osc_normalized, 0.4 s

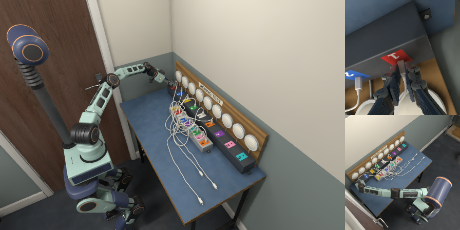R 746 409 105, 72 -16 -67, 22 97 1, 11. Base. Camera 117 -855 1024, 32 67 -66, 89 -46 -4

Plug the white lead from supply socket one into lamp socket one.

[0.000, 0.000, 0.012, -0.005, 0.005, -0.004, 0.65, 0.000, 0.000, 0.000]
